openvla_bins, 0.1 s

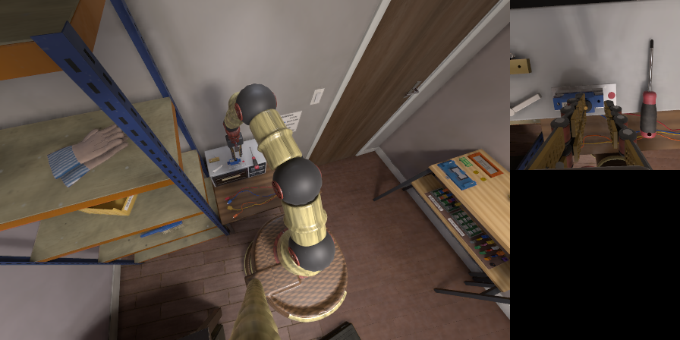R -114 -97 1096, 1 49 87, 96 -25 13, 28. Base. Camera 1002, 0 -48 -88

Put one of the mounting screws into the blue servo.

109 126 128 127 128 128 34 128 128 128
